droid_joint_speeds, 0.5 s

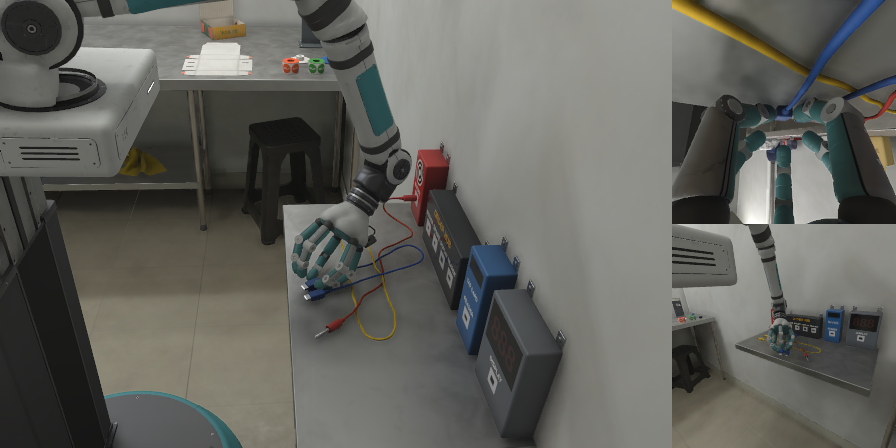R joints -16 73 85 161 -69 -46, 439 30 829, -56 -49 -67, -3 -80 60, 43, tips 0 -29 146, 28 -8 146, 18 24 146, -18 25 147, -29 -10 147. Torso joints 825. Camera 398 -819 1511, 8 83 -55, 100 -6 4

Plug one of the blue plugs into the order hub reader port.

[0.00, 0.02, -0.02, 0.00, 0.00, 0.00, 0.88, 0.000, 0.021, 0.000, -0.030, 0.013, 0.000, -0.018, -0.025, 0.001, 0.019, -0.025, -0.001, 0.028, 0.010, 0.000, 0.000]
